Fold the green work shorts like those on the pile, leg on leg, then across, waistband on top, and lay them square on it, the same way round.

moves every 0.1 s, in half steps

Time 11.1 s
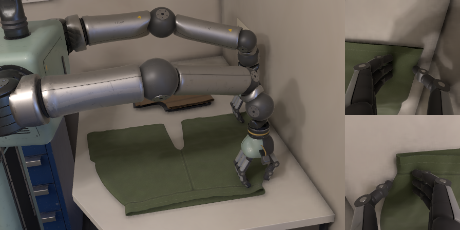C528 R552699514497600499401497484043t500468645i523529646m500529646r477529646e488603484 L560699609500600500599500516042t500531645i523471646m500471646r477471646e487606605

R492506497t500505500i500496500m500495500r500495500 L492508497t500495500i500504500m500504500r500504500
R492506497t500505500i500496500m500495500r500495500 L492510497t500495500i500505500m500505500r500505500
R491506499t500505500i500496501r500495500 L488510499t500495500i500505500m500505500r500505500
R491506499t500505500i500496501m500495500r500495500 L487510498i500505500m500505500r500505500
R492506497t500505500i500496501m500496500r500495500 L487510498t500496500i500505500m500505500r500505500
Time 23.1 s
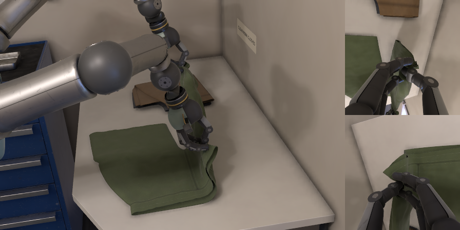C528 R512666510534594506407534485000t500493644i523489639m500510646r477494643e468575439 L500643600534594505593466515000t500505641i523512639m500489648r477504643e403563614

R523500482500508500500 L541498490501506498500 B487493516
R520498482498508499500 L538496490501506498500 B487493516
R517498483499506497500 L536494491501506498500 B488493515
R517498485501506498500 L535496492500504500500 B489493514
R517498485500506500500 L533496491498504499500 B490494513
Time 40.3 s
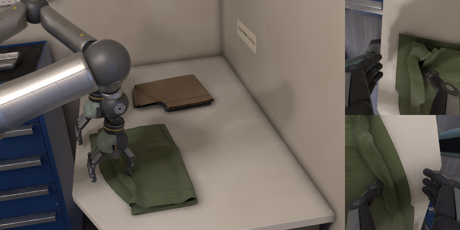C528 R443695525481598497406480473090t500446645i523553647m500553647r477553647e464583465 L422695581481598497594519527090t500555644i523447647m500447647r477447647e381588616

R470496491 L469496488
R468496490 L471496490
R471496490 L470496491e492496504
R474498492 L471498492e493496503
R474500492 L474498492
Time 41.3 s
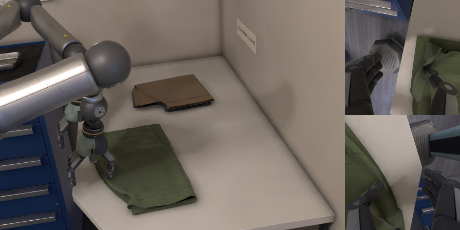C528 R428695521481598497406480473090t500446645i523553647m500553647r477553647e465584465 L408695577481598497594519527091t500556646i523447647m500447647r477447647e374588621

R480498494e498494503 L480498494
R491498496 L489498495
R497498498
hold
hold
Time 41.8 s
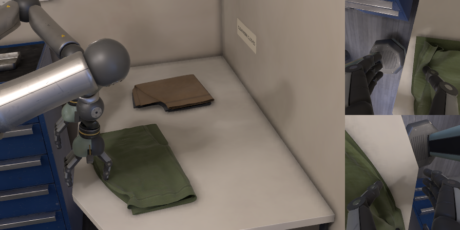C528 R427695521480598497406480473090t500446645i523553647m500553647r477553647e464583465 L406695576481598497594519527090t500555645i523447647m500447647r477447647e372588621

hold
hold
R497500501
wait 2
Lt500498500
Lt500498500
L498498499t500498499
R500490500 L498492499
R501480506 L498486499
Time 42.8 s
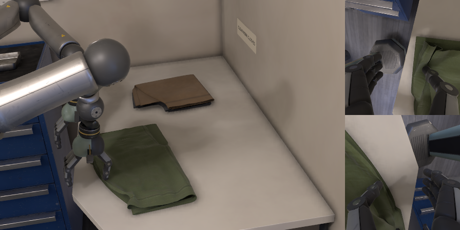C528 R427694521480598497406480473090t500446645i523553647m500553647r477553647e464583466 L406694576481598497594520527089t500554645i523447647m500447647r477447647e372588621

R503472509 L498482499
R505472511 L498482499t500501501
R510470514 L498482499
R512472518501500503500 L498484496
R517476521499502504500 L497492491
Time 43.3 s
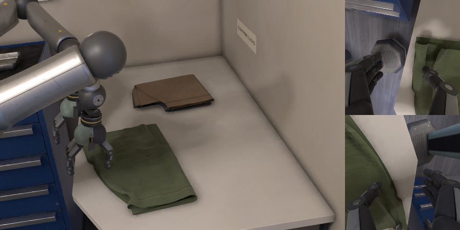C528 R429687526480598497406480473090t500446645i523553647m500553647r477553647e463578466 L406690576481598497594520527090t500554645i523447647m500447647r477447647e371585622

R523478523499502504500 L496498485
R528482529499500504500 L494500484
R530488533499500504500 L493500483
R534494538499502504500 L493502483
R536496542499502504500 L493502483
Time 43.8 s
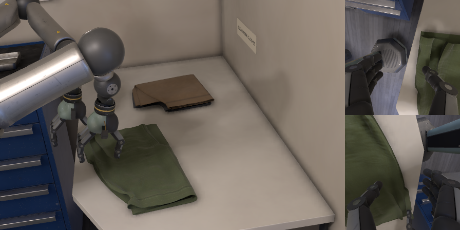C528 R437683535475597496407475474090t500446645i523553647m500553647r477553647e461578470 L404690572481598497594519527090t500554645i523447647m500447647r477447647e373586621

R539498546499500504500 L494500481
R537500548499500504500 L493500483
R536500554499502504500e477510557 L495506489
R532500559 L499510494
R527498560500500500500 L499512497
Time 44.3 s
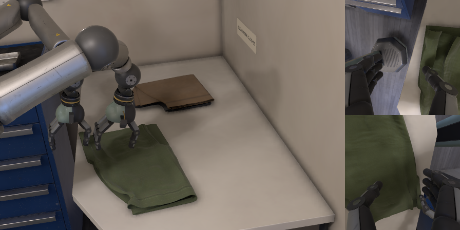C528 R447683550471596495408471475090t500446645i523553647m500553647r477553647e456581484 L403692569480598497594520527090t500554645i523447647m500447647r477447647e375587620

R523498558 L499512497
R520500555 L498512496
R516504550 L498512496e509502494
R512508542 L499510494e509502494
R509512536 L501510496
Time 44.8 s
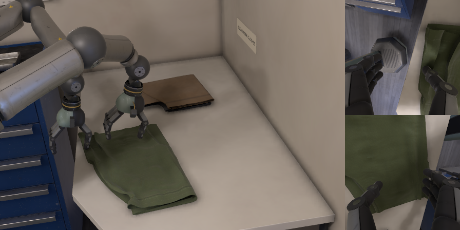C528 R452684565471596495408471475090t500446645i523553647m500553647r477553647e446586500 L403695569481598497594520527090t500554645i523447647m500447647r477447647e376588619

R505520525
R502524518 Lt500501500
R502528511
R503530507502500501500 Lt500502500
R502528501
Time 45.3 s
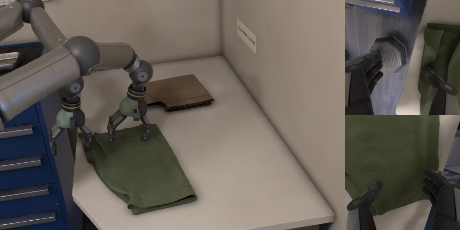C528 R454691570471595495408470475090t500446645i523553647m500553647r477553647e441594507 L404696569482598497594518527089t500553645i523447647m500447647r477447647e376589619

R500522500
R498512499 Lt500503500
hold
Lt500504500
Lt500504499
hold
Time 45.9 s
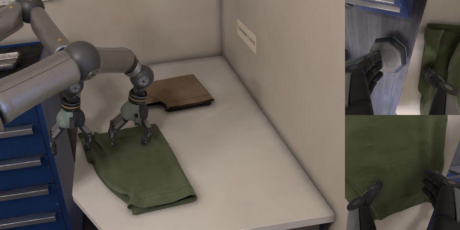C528 R454694571471596495408470475090t500446645i523553647m500553647r477553647e440597507 L404696568482598497594518527090t500555645i523447647m500447647r477447647e376589619

hold
hold
R499498494
hold
Rt500499499
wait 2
R499500497 Lt500502501
R499504497t500500501
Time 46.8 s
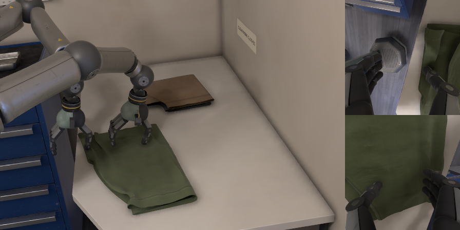C528 R454694570471595495408470475090t500445644i523553647m500553647r477553647e441596507 L404696568482598497594519527090t500555644i523447647m500447647r477447647e376589619

R504504498499500497500
R508502498501500496500
R510502500501500496500
R513502499501502496500
R513502499
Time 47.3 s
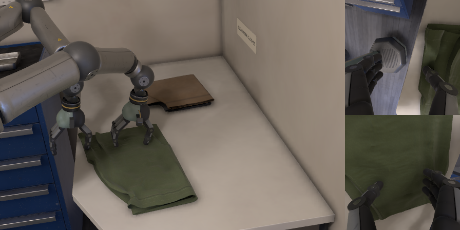C528 R456695571474597496407474475088t500447645i523553647m500553647r477553647e440597508 L404696568482598497594518527090t500555645i523447647m500447647r477447647e376589619

R513502499501500496500
R510502500t500497499
R510502500501500496500
R510502500501500496500t500496499
R510500500501500496500
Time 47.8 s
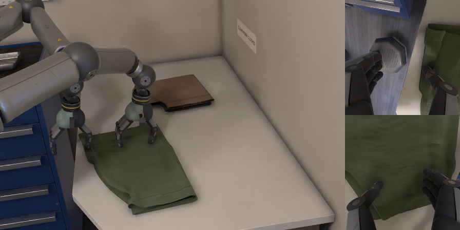C528 R460696572478597496406478475089t500446645i523553647m500553647r477553647e439598509 L404696568482598497594518527090t500555645i523447647m500447647r477447647e376589619

R510502500502500497500
R510502500502500497500t500497500
R510500500501500496500
R510500500501500496500 Lt500502500
hold
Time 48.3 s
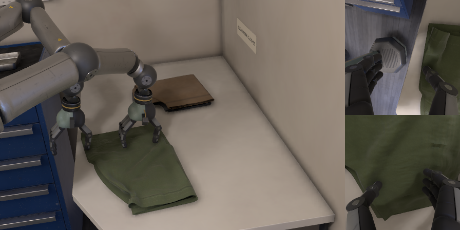C528 R463696573482598497405482475091t500444645i523553647m500553647r477553647e438598509 L404696568482598497594518527090t500555645i523447647m500447647r477447647e376589619

Lt500501500
Lt500501499
Rt500499500
Rt500502500i500499500m500499500r500499500 Lt500499500i500501500m500501500
R501490496501496498500t500506500i500495500m500495500r500495500 L499492497501496503500t500495501i500504500m500504500r500504500
R501478496501490498500t500509500i500492500m500492500r500492500 L501480496502492501500t500492501i500508500m500508500r500507500
R499468494502486497500t500511500i500489500m500490500r500489500 L502470497503490499500t500489501i500510500m500510500r500510500
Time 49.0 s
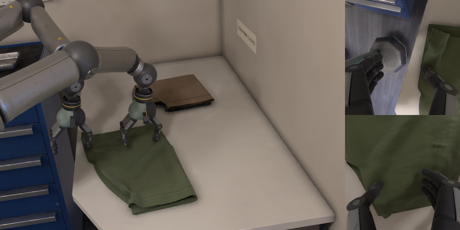C528 R463694573483599497406483471083t500449645i523549647m500549647r477549647e439596508 L404694568481598497594519530083t500552645i523451647m500450647r477450647e376588619

R499464494504486498500t500509500i500489500m500489500r500489500 L503464495504488498500t500491500i500511500m500511500r500511500
R503464492504484498500t500507500i500495500m500495500r500495500 L505462493504486498500t500493500i500505500m500504500r500504500
R503464492504482498500t500506500i500496500m500495500r500496500 L507464493504484498500t500495500i500505500m500505500r500504500
R506464492502480497500t500498500m500498500 L510466492502480497500t500503500i500502500m500502500
R506468492502478497500t500512499i500490499m500490499r500490499 L512468489502478497500t500489499i500510499m500511499r500511499
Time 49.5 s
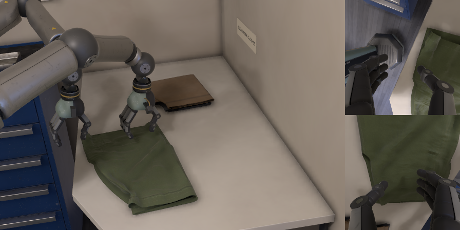C528 R465685572486599498411486456064t500458645i523539647m500539647r477539647e440587506 L406685567484599497589515544065t500543646i523461647m500460647r477460647e374583619

R506472492504478498500t500502500i500499500m500499500r500499500e498490499 L514472487504478498500t500498500i500501500m500502500r500502500e504482491
R510476490503478499500t500511499i500496500m500495500r500496500 L516476484504478498500t500494499i500503500m500503500r500503500e511474484
R512482486503476499500t500498500i500504500m500503500r500503500 L520482482504476498500t500501500i500497500m500497500r500497500e514470480
R515486486504474498500i500503500e502498497 L523488482504474498500e518482481
R515492486505472496500r500503500e505506496 L524492480504472498500e520496485
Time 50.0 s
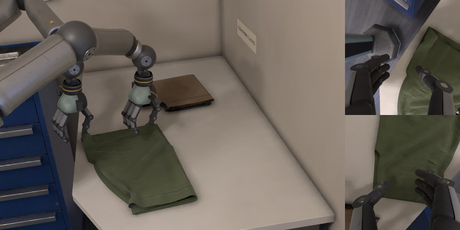C528 R468679569488599497424489436056t500463645i523537646m500536647r477536646e440583504 L411679564487599497576512563058t500539645i523463647m500463647r477463647e376577615

R515496486505472496500e507506497 L525496478504472498500e522500486
R516500484502472497500m500501500e508510496 L526502477505472496500
R516504484504472498500e508510496 L526506477505472496500
R516506484504472498500e509510494 L526508477505472496500
R517508485503472495500e509512494 L526510477505472496500
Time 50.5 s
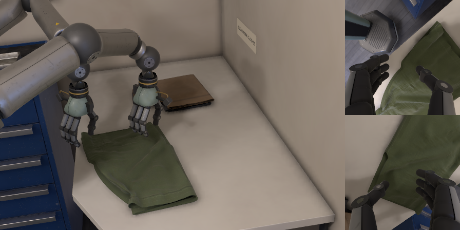C528 R473680566491600498443494418059t500461645i523538647m500538646r477538647e443584501 L419680558490600498557507582059t500539645i523462647m500462647r477462647e383577611

R517510485502470497500e508514496 L526512477502470497500
R515510486502470497500e507514497 L523512477502470497500
R514510487502472497500e507520500 L521512480502472497500
R511510488501472498500e502518504 L520510482502472497500
R511510488501472498500e503518502 L519510484501472496500
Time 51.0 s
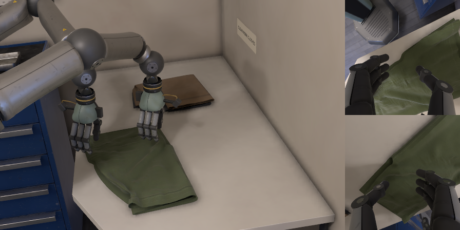C528 R477683564494600498468496405059t500461645i523538647m500538646r477538647e446587500 L425684553493600498532504595059t500539645i523462647m500462647r477462647e389581607

R511508488501472498500e504520501 L516510484501472496500
R511508488499474497500e504518501 L515508486501472498500
R508508491501474496500e501514503 L515508486501474498500
R507508493501474498500e501514503 L514508487501476496500
R507506490501476498500e501514503 L511508491501476496500
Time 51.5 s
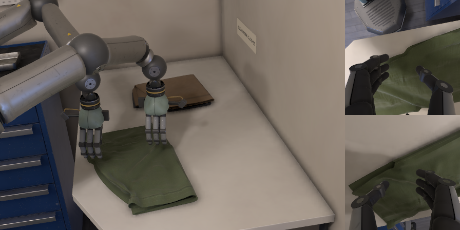C528 R480686562497600498494497400059t500461645i523538647m500538646r477538647e447590499 L430686550497600497507503600059t500539645i523462647m500462647r477462647e392584605

R506506492499478497500e502510501 L511506491501476498500
R504506491499478497500e502510501 L510506490501478498500
R503504492501480498500e502510501 L508504491499480497500
R505504493501480498500e503512499 L507504493499480497500
R503504495501482498500 L506504495501482498500
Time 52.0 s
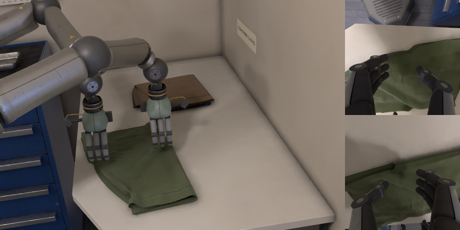C528 R482688560499600497514498401059t500461645i523538647m500538646r477538647e448591498 L433688548499600497486503599059t500539645i523462647m500462647r477462647e394587604

R502504494501484498500 L505504493501484498500
R502502494501488498500 L505502493501488498500
R502502494501490498500 L503502495501490498500
R501500496500494500500 L502500497
L499498497500498500500
